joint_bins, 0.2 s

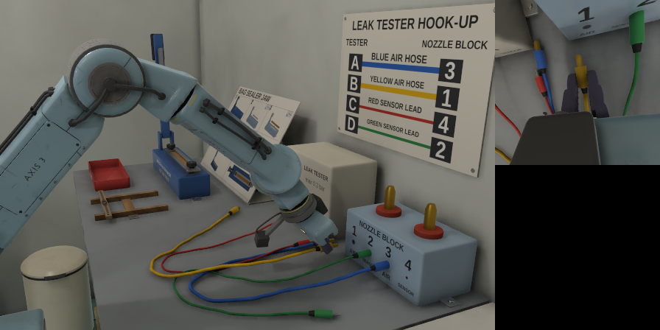R joints 9 35 9 94 -17 21 2, 704 -21 40, 54 1 -84, 0 -100 -1, 13. Torso joints 353. Base. Camera 251 -716 432, 38 89 -27, 92 -39 0

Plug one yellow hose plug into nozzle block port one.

131 131 130 119 126 137 122 0 128 128 128 128
